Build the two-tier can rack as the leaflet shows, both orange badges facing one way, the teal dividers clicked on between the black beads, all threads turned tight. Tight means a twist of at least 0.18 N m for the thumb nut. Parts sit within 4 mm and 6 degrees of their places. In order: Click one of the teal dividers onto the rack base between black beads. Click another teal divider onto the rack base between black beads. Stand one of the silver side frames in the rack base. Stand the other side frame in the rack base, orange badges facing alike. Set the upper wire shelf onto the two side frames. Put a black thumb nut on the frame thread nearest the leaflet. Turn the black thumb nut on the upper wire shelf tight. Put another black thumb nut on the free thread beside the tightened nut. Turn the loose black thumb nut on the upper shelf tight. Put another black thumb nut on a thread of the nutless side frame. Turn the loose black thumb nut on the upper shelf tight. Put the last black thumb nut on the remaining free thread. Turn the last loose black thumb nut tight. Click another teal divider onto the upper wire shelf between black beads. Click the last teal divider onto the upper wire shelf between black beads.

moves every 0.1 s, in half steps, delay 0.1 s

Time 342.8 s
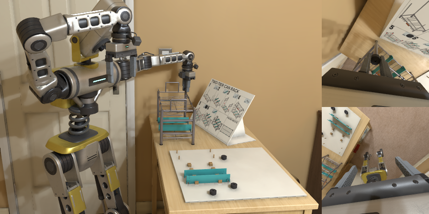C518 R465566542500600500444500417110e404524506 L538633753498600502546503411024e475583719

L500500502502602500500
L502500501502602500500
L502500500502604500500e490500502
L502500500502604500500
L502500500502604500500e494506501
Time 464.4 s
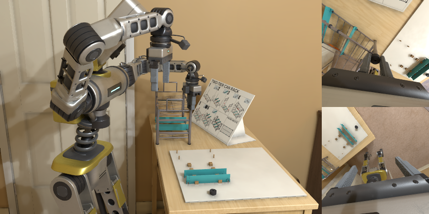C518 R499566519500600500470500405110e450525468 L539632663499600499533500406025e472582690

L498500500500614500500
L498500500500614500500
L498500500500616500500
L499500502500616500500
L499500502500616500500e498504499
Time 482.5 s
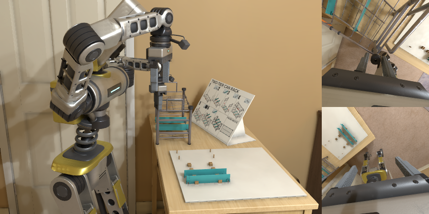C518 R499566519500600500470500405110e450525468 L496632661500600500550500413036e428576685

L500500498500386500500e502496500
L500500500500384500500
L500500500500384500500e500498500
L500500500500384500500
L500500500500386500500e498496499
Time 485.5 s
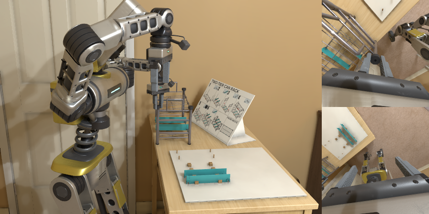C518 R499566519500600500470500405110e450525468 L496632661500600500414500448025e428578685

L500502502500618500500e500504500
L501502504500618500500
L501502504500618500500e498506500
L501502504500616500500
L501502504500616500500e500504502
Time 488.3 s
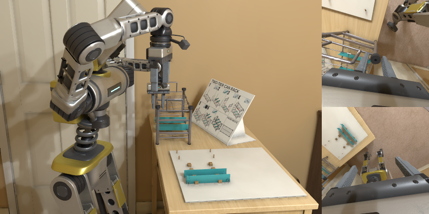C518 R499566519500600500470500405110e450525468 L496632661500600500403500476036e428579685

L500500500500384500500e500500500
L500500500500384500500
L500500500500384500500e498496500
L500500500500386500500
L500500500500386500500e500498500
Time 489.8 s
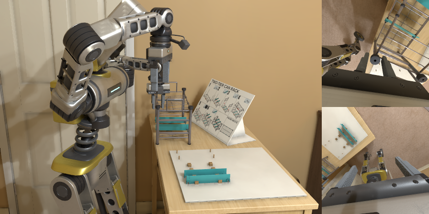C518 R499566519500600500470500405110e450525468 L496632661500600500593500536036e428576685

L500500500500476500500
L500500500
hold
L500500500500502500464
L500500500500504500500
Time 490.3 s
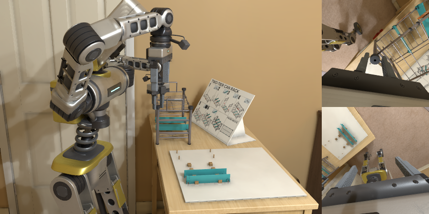C518 R499566519500600500470500405110e450525468 L496632661500600500578500562036e428575685

L500500500500512500500
L500500500500550500500e498504500
L500500500500590500500
L500500500500610500500e504510501
L500500500500616500500
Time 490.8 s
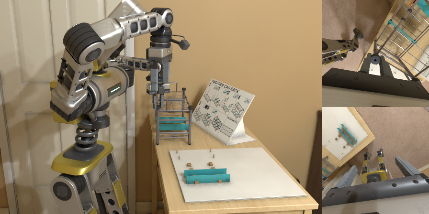C518 R499566519500600500470500405110e450525468 L496632661500600500596500530024e428575685

L500500500500618500500e498504500
L500500502500618500500
L500500502500618500500e498506500
L500500502500614500500
L500500502500586500500e498504500
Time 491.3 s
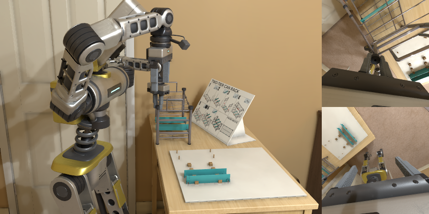C518 R499566519500600500470500405110e450525468 L496632661500600500569500428024e428577685

L500500502500556500500
L500500502500542500500
L500500502500538500500
L500500502500538500500e498504500
L500500502500544500500
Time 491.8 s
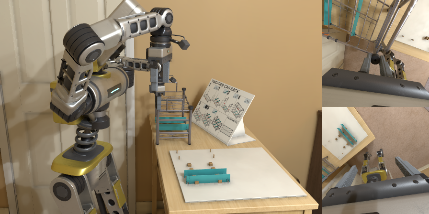C518 R499566519500600500470500405110e450525468 L496632661500600500518500402024e428577685

L500500502500572500500e500508502
L500500502500600500500
L500500502500614500500e500502500
L500502502500612500500
L500502502500586500500
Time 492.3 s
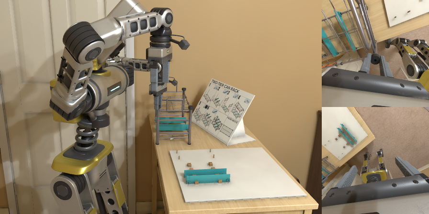C518 R499566519500600500470500405110e450524468 L496632661500600500446500416024e429578686

L500502502500556500500e498502500
L500502502500542500500
L500502502500538500500
L500502502500538500500
L500502502500544500500e498506500
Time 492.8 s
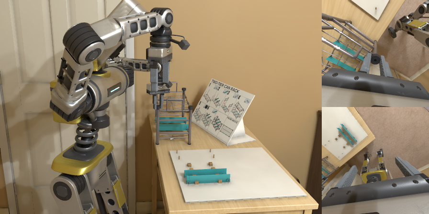C518 R499566519500600500470500405110e450525468 L496632661500600500409500459024e429578686

L500502502500572500500
L500502502500602500500e498504500
L500502502500614500500
L500502502500616500500e498504500
L500502502500618500500
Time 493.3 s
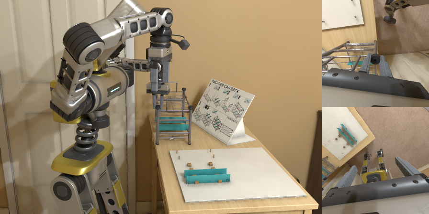C518 R499566519500600500470500405110e450525468 L496632661500600500406500533024e428579686

L500502502500614500500e498504500
L500502502500586500500
L500500502500556500500
L500500502500542500500e500506498
L500500502500538500500
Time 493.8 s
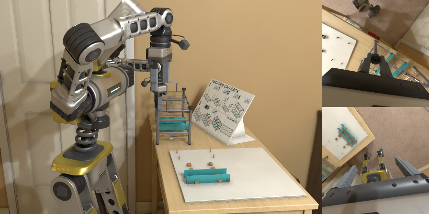C518 R499566519500600500470500405110e450525468 L496632661500600500465500594024e428580685

L500500502500538500500
L500500502500536500500
L500500502500522500500
hold
hold
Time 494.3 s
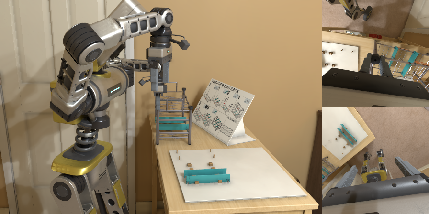C518 R499566519500600500470500405110e450525468 L496632661500600500496500600024e428580685

L500500502500498500512
L500500502500488500500
L500500502500448500500e501502498
L500500500500406500500
L500500498500388500500e502502500
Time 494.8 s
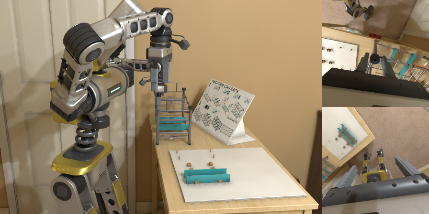C518 R499566519500600500470500405110e450525468 L496632661500600500480500598036e428580685

L500500498500384500500
L500500500500384500500e500498502
L500500500500384500500
L500500500500386498500e498498499
L500500500500386498500
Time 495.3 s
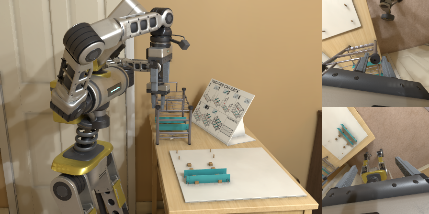C518 R499566519500600500470500405110e450525468 L496632661500600500404500528036e428579685

L500500500500386500500e500502502
L500500500500386500500
L500500500500384500500
L500500500500384500500e500500502
L500500500500384500500
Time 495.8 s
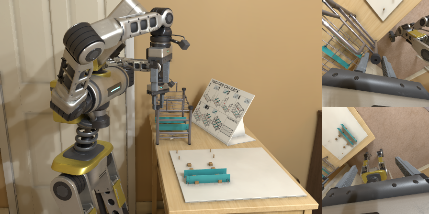C518 R499566519500600500470500405110e450525468 L496632661500600501430500429036e428578685

L500502500500384500500
L500500500500384500500e500498500
L500500500500384500500
L500500500500386500500e500500500
L500500500500386500500
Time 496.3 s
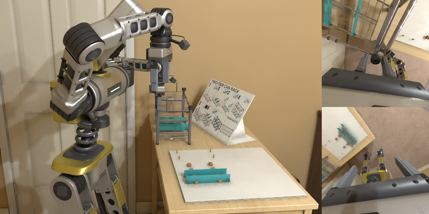C518 R499566519500600500470500405110e450525468 L496632661500600500531500405036e428577686

L500500500500386500500e502500500
L500500500500386500500
L500500500500384500500e502498500
L500500500500384500500
L500500500500384500500e498496499
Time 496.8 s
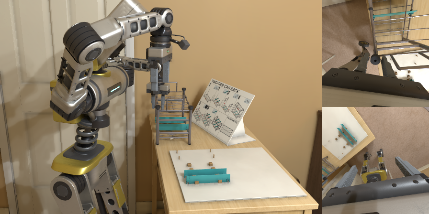C518 R499566519500600500470500405110e450524468 L496632661500600500598500483036e428577685

L500500500500392500500
L500500500500434500500
L500500500500476500500
hold
hold
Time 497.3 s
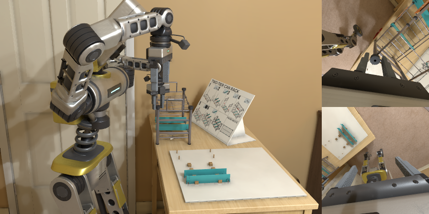C518 R499566519500600500470500405110e450525468 L496632661500600500584500554036e428575685

L500500500500504500464
L500500500500512500500
L500500500500550500500e504510501
L500500500500592500500
L500500500500610500500e504506501
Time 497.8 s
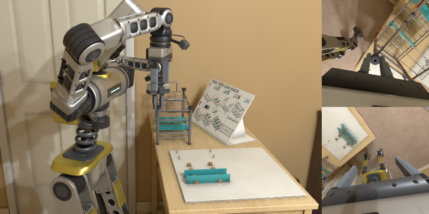C518 R499566519500600500470500405110e450525468 L496632661500600500592500539025e428576685

L500500500500614500500
L500500500500618500500e500504500
L500500500500618500500
L500498500500618500500e500508502
L498498500500618500500
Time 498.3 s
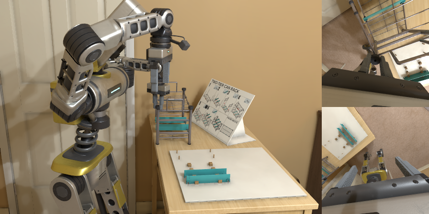C518 R499566519500600500470500405110e450526468 L496632661500600500578500437025e428577685

L498498500500618500500e502504500
L500498500500616500500
L500498500500616500500e500504500
L500498500500618500500
L500498502500618500500e498506500
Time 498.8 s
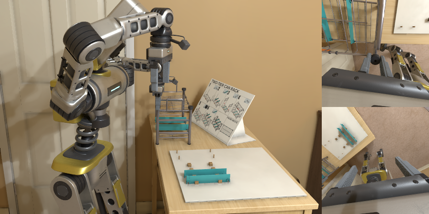C518 R499566519500600500470500405110e450524468 L496632661500600500479500402025e429578686

L500498502500618500500
L500498502500616500500e498506500
L500498502500616500500
L500498502500616500500e500504500
L500498502500618500500
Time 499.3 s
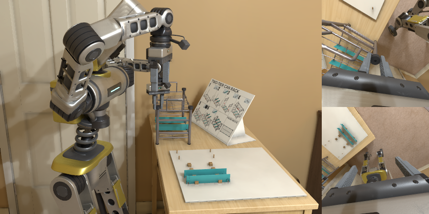C518 R499566519500600500470500405110e450525468 L496632661500600500403500475025e428579685

L502498501500618500500e500504502
L502498501500618500500
L502498501500616500500e502508500
L500498502500616500500
L500498502500618500500e502504500
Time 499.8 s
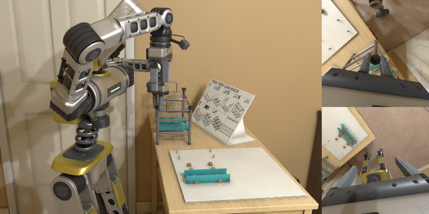C518 R499566519500600500470500405110e450525468 L496632661500600500434500575025e428580685

L500498502500610500500
L502498501500568500500
L502498501500524500500
hold
hold
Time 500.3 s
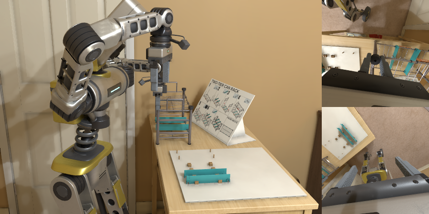C518 R499566519500600500470500405110e450525468 L496632661500600500504500600025e428580685

L500498502500496500511
L500498502500488500500
L500498502500448500500e498504499
L500500500500406500500
L500500500500388500500e500500500
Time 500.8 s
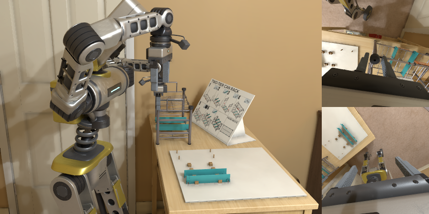C518 R499566519500600500470500405110e450525468 L496632661500600500486500599036e428580685

L500500498500386500500
L500500500498384500500e500500500
L500500500498384500500
L500500500500386500500e500500502
L500500500500386500500
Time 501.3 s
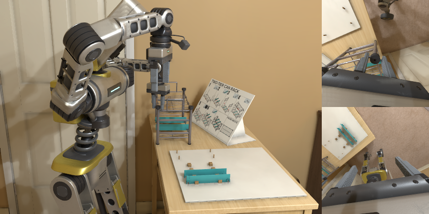C518 R499566519500600500470500405110e450525468 L496632661500600500406500535036e428579685

L500500500500386500500e500498500
L500500500500384500500
L500500500500384500500e498500500
L500500500500384500500
L500500500500384500500e500498500
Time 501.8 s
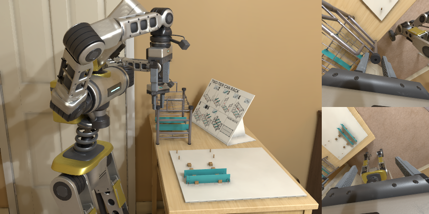C518 R499566519500600500470500405110e450525468 L496632661500600500425500434036e428579685

L500500498500386500500
L500500500500386500500e502498500
L500500500500384500500
L500500500500384500500e502498500
L500500500500386500500
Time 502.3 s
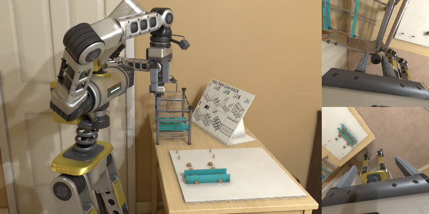C518 R499566519500600500470500405110e450525468 L496632661500600500524500403036e428577685

L500500500500386500500e502498500
L500500500500386502500e500498502
L500500500500384500500e502498500
L500500500500384500500
L500500500500384500500e498498500
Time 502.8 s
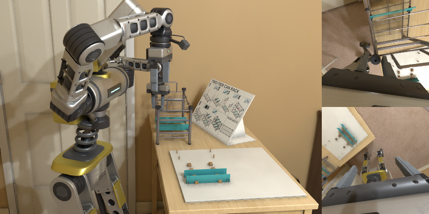C518 R499566519500600500470500405110e450525468 L496632661500600500597500476036e428577685

L500500500500392500500
L500500500500434500500
L500500500500476500500
hold
hold
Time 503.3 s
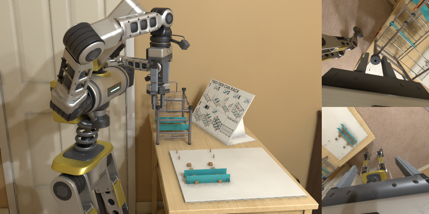C518 R499566519500600500470500405110e450525468 L496632661500600500588500547036e428575685

L500500500500504500464
L500500500500512500500
L500500500500546500500e500508500
L500500500500584500500
L500500500500602500500e504508501
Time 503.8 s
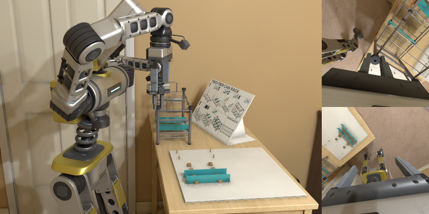C518 R499566519500600500470500405110e450525468 L496632661500600500594500533026e428576685

L500500500500608500500
L498500500500608500500e504504499
L498500500500606500500
L498500500500608500500e502506500
L498500500500608500500
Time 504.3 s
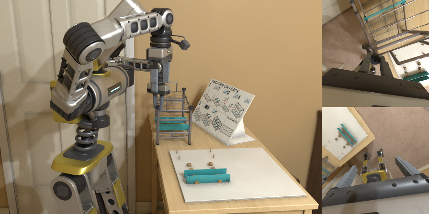C518 R499566519500600500470500405110e450525468 L497632661500600500579500439026e429577685

L496500501500608500500e498504499
L496500501500608500500
L496500501500608500500e498504499
L498500500500610500500
L499500502500610500500e498508500
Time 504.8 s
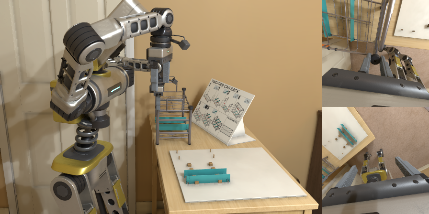C518 R499566519500600500470500405110e450525468 L496632661500600500490500401026e429578686

L499500502500608500500
L499500502500608500500e496504499
L499500502500608500500
L499500504500608500500e494502500
L499500504500608500500
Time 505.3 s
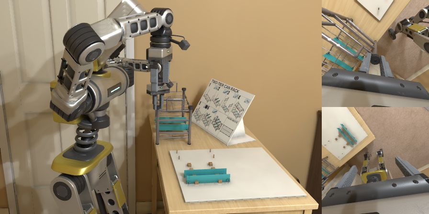C518 R499566519500600500470500405110e450525468 L496632661500600500409500458026e429579686

L501500504500608500500e498504500
L501500504500606500500
L501500504500606500500e499506502
L501500504500608500500
L503500503500610500500e500506498
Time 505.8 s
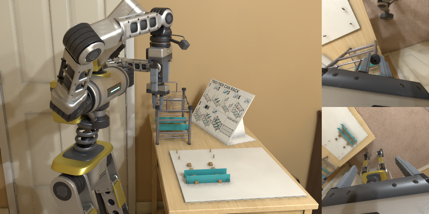C518 R499566519500600500470500405110e450525468 L496632661500600500416500555026e428579685

L502500501500606500500
L500500500500584500500
L498500500500562500500e498504499
L498500500500544500500
L498500500500532500500
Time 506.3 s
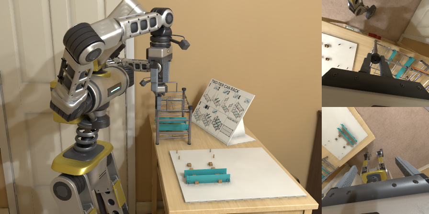C518 R499566519500600500470500405110e450525468 L496632661500600500483500599024e428580685

L498500500500518500500
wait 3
L499500502500504500500
hold
hold
L500500500500504500531
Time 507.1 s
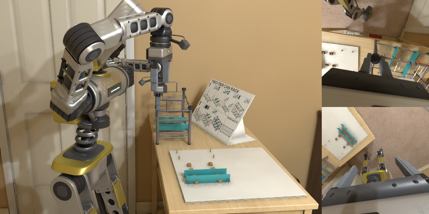C518 R499566519500600500470500405110e450525468 L496632661500600500497500600024e428580685

hold
hold
hold
L500498500
L500482500
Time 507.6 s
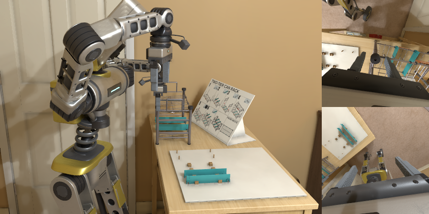C518 R499566519500600500470500405110e450525468 L496632661500600500498500600055e428580685

L501458498500496500500
L516436482500478500500
L533422461500456500500
L551442442500434500500
L565476428500420500500
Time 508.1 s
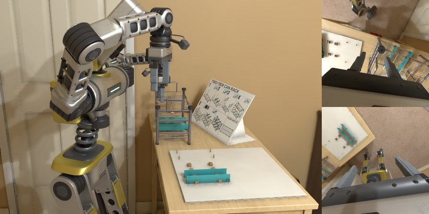C518 R499566519500600500470500405110e450525468 L501617655501600500475500597055e436578688

L569506421498412500500
L570524417498408500500
L569534415500406500500
L569540413500404498500
L570544410500402498500
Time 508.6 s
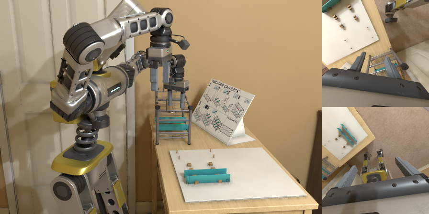C518 R499566519500600500470500405110e450525468 L520621633500600500411500546055e472576690

L568542411500402498500
L568542411500402498500e610534437
L570544410500402498500e598532430
L570542408500402498500e590532422
L567544407500402500500e580532416
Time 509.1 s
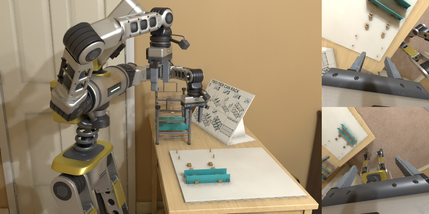C518 R499566519500600500470500405110e450525468 L539633609500600500409500458055e505585675

L567544407500402498500
L565542407501402498500
L563540412501406498500
L558538418500412498500
L547532433500428498500
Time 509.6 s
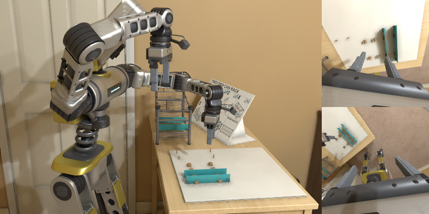C518 R499566519500600500470500405110e450525468 L556645583499600501477500403055e523594650

L533522452500448498500
L520512474500468498500
L510506491
L504502499
hold
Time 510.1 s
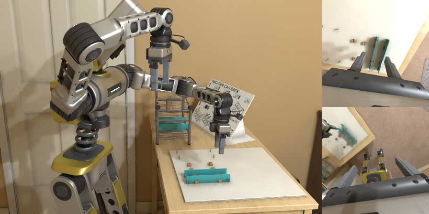C518 R499566519500600500470500405110e450525468 L562649574499600500511500401055e528597637

hold
hold
L485518500500500500472
L467542498
L450568496
L443584496500498500500
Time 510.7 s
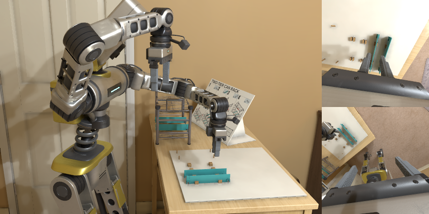C518 R499566519500600500470500405110e450525468 L558655574500600500511500401027e527599638

L453588495
L472580497
L489562497
L498542499
L500520500
